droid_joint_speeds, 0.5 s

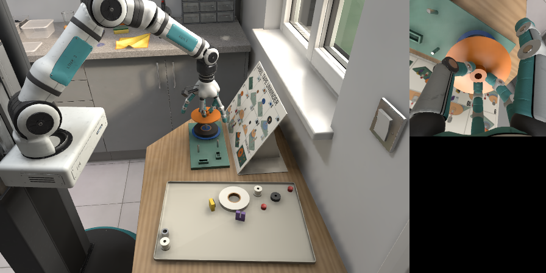R joints -40 40 89 2 52 -35, 513 387 127, -3 2 -100, 29 96 1, 23, tips 0 -20 146, 89 -29 145, 13 16 147, -11 16 146, -89 -29 145. Torso joints 651. Base. Camera 590 -693 820, -6 79 -60, 100 6 -2

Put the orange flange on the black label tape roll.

[0.00, 0.04, 0.00, 0.00, -0.04, 0.00, 0.94, 0.000, 0.000, 0.000, 0.000, 0.000, 0.000, 0.000, 0.000, 0.000, 0.000, 0.000, 0.000, 0.000, 0.000, 0.000, 0.000, 0.000, 0.000, 0.000]
